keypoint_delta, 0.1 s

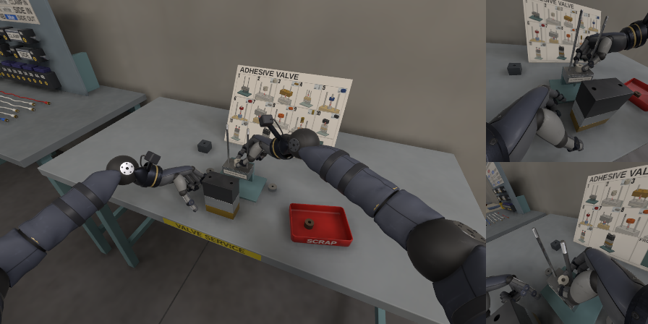R -10 435 547, -71 71 -3, -4 0 100, 10, tips 16 27 124, 16 60 125, 6 45 63, -10 42 56, -22 42 50. L -116 499 464, 65 70 -28, -39 0 -92, 59, tips 15 4 125, 15 -98 126, 6 -43 74, -10 -40 66, -22 -39 60. Base. Head 16 39. Camera 536, 0 63 78, 100 0 0

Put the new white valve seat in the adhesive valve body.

R500502498499500510500500491t500514496i502488496m500499500r500500500l501500500 L500500500t500500500i500500500m500500500r500500500l500500499
